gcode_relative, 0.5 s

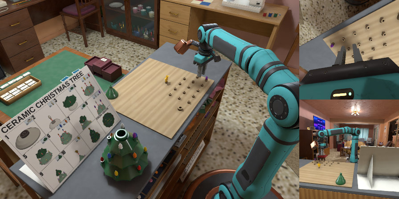R 384 -413 104, 0 1 -100, 37 93 1, 22. Camera 227 590 812, 31 -67 -67, -91 -41 -1

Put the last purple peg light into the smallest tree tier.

G91 G1 X-17.3 Y-56.6 Z-31.7 A-0.3 B-0.3 C3.3 S22.2
